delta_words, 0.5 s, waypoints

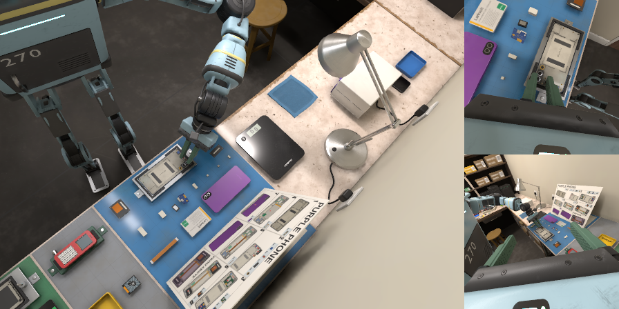R -478 631 222, 94 27 21, 21 2 -98, 110. L -28 980 400, -34 81 -47, -81 1 59, 19. Base. Camera 1027, 11 91 39, 99 -12 0

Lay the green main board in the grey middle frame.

R right 0 L right 11 up 2 away 41 tipaway 1 ccw 31 open 19 B500500500
